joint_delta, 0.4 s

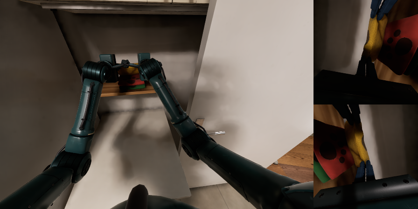R joints 56 -8 -26 85 -9 -64 -65, 687 -10 1283, 97 16 -20, 20 0 98, 5. L joints 52 0 -17 94 0 -66 -75, 686 108 1282, 97 -14 -20, -20 0 -98, 5. Torso joints 501. Base. Head -8 36. Camera 116 -12 1444, 80 -11 -59, -14 -99 0

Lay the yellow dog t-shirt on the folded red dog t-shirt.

R472503493536493476505498 L473502497534496478507498 B500500500
